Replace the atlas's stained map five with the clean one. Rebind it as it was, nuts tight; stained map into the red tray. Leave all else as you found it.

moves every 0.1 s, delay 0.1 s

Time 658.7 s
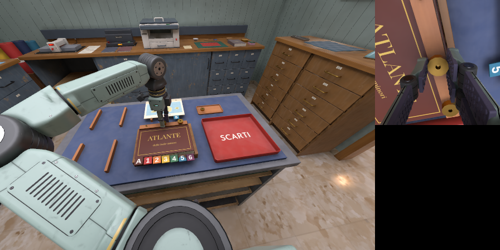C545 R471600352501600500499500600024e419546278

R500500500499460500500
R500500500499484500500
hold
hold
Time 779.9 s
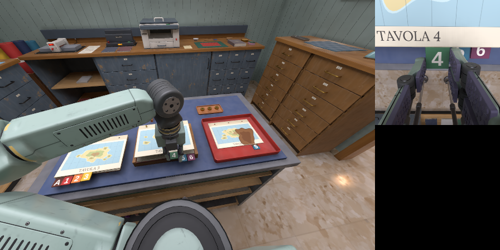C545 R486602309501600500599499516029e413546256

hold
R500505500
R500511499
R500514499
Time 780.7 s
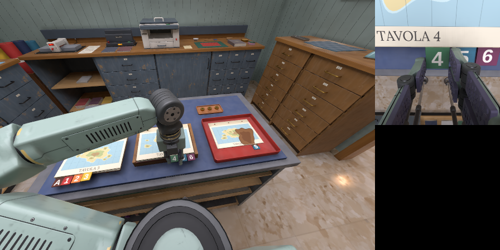C545 R486608309501600500599499516029e412548257

hold
R500500500500500501510
R500500500500500501509
hold
hold
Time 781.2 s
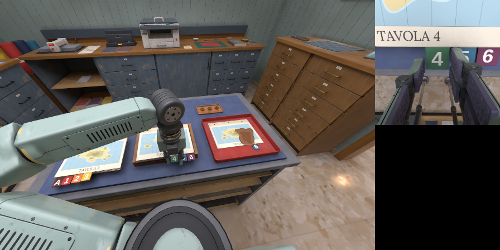C545 R486608309500600500599500516035e412547257

R498496500
R495489499
R485487497
R471491494
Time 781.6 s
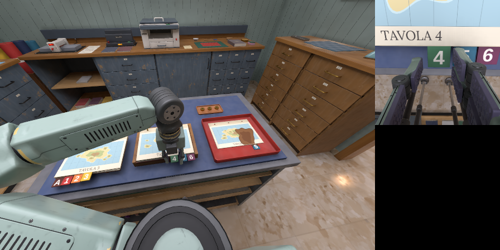C545 R485606309500600500599500516039e412547256

R458496492
R449498490
R445500489
R444500488e502516449
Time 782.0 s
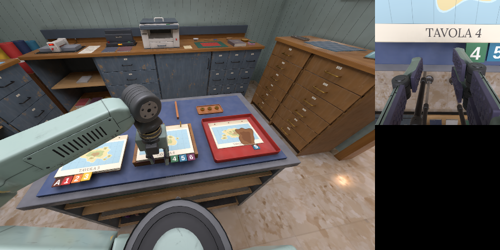C545 R470603306500600500599500516039e409554240

R444501488e508505450
R445500489e512495453
R444500489e514493460
R443500489e511500468
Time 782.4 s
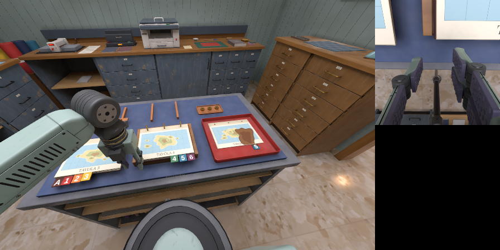C545 R447604301501600501599499516039e411558219

R443500488e508506476
R444500489500501500500e510496479
R447501490e510491484
R449502490
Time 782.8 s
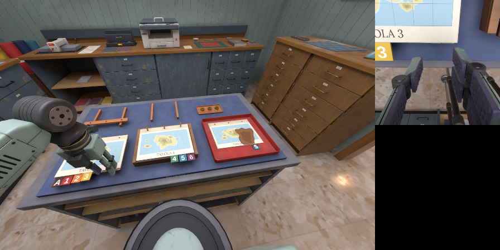C545 R424604297501600500599499516039e415558208

R460505492
R472509495
R484508497
R493505499
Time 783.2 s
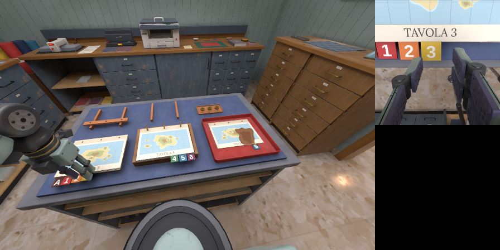C545 R407605293501600500599499515039e417559204

hold
hold
hold
hold
